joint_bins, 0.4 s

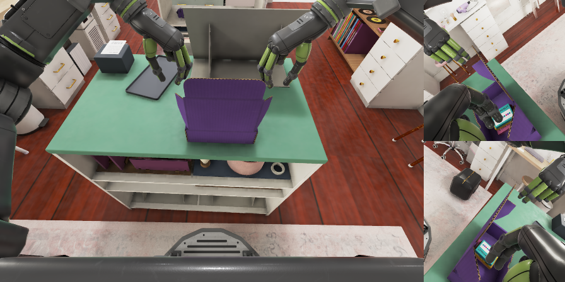R joints 98 45 -82 84 127 -85 -48, 468 -162 947, -10 0 -99, -5 100 0, 26, tips 15 26 124, 24 67 125, 6 67 125, -10 40 66, -21 39 60. L joints 87 31 -63 76 115 -95 -46, 480 102 948, -11 1 -99, 16 99 -1, 26, tips 15 -27 124, 23 -67 125, 6 -67 125, -10 -40 66, -21 -39 59. Torso joints 264. Base. Head 0 55. Camera 95 0 1227, 57 0 -82, 0 -100 0

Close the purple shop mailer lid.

124 142 129 141 129 145 155 83 128 126 128 128 130 128 128 131 129 128 128 128 128 128 128 121 142 132 143 129 145 157 83 128 131 128 128 125 128 128 126 128 128 128 128 128 128 128 128 128 128 128 128 128
